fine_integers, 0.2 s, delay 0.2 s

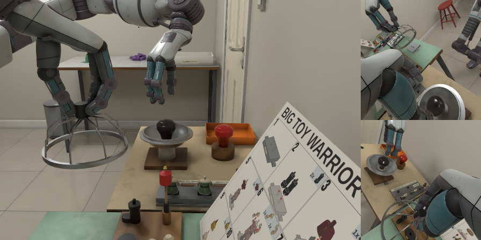R 522 78 270, 1 0 -100, 76 65 1, 12, tips 21 41 153, 30 75 155, 6 73 154. L 570 405 207, 0 0 -100, 16 99 0, 72, tips 22 -12 153, 30 -104 155, 6 -104 154. Camera 803 -352 416, -23 91 -34, 97 24 -1
52201,7760,26972,13201,28464,65,1249,2145,4073,15292,2966,7462,15486,600,7262,15444,56981,40512,20689,2593,31273,-60,7169,2154,-1210,15320,2967,-10404,15473,592,-10433,15444

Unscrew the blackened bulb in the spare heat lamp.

52178,7847,26999,13196,28470,76,0,2454,6966,14194,2888,5337,14673,676,6266,15015,57085,40052,20161,3545,31181,-61,7183,2167,-1180,15322,2965,-10494,15489,592,-10447,15447
